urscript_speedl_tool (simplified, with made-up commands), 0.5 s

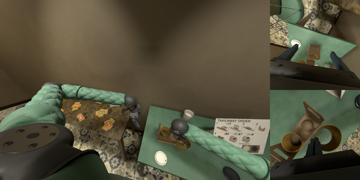R 326 708 304, 30 95 9, 62 -12 -77, 3. L 34 642 417, 33 94 -7, 21 0 98, 110. Base. Camera 875, 0 63 78, 100 0 0

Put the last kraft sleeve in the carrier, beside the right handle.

right: speedl(in_tool([0.098, -0.119, 0.086, -0.01, 0.00, 0.03]), a=5)
right: rq_move(255)
left: speedl(in_tool([0.000, 0.000, 0.000, 0.00, 0.00, 0.00]), a=5)
left: rq_move(1)
set_base([0.000, 0.000, 0.000])
